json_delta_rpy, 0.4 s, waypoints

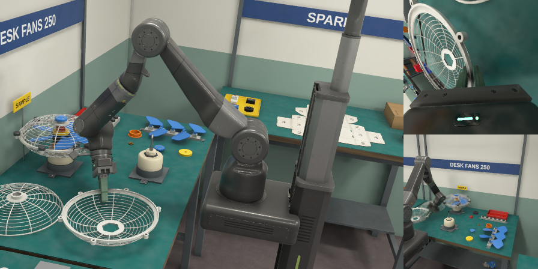R 487 98 34, -28 52 -81, 40 -71 -59, 14. Base. Camera 60 1419 865, 10 -92 -39, -98 -15 12

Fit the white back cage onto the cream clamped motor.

{"arm": {"position": {"x": 0.4, "y": -0.3, "z": 5.7}, "rotation": {"roll": -0.1, "pitch": 0.2, "yaw": 0.2}, "grip": 0.00}, "base": {"forward": -0.2, "left": 0.2, "turn_left": 0.0}}
